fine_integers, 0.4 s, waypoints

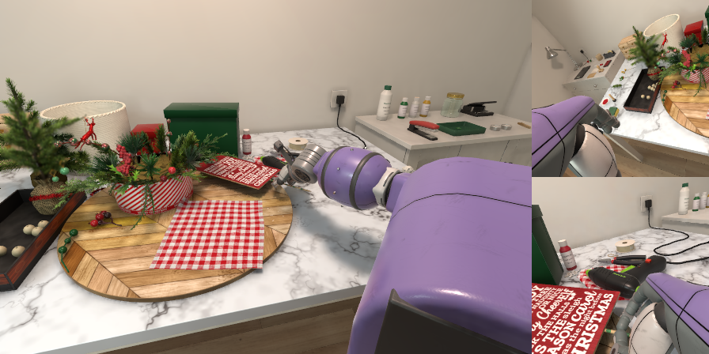R 525 -708 784, 66 4 -75, 5 -100 -1, 0, tips 18 38 106, 19 51 108, 7 45 63, -10 43 55. L 414 -70 1141, 0 0 -100, -100 0 0, 96, tips 15 12 123, 21 -106 124, 4 -106 125, -13 -107 122. Camera 173 -78 1185, 46 -75 -47, -85 -52 0
52526,-70822,78399,-29213,-655,-10925,0,1783,3760,10647,1915,5085,10828,672,4474,6277,-981,4325,5539,41441,-6952,114122,22214,-22205,-9,9600,1506,1199,12309,2108,-10567,12423,399,-10621,12529,-1252,-10687,12155

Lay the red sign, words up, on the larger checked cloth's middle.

47217,-68681,78414,-29194,-656,-10973,0,2088,5949,9047,2430,3082,9029,671,4484,6281,-982,4323,5546,41422,-6940,114133,22216,-22209,-6,9600,1506,1199,12309,2108,-10567,12423,399,-10621,12529,-1252,-10687,12155
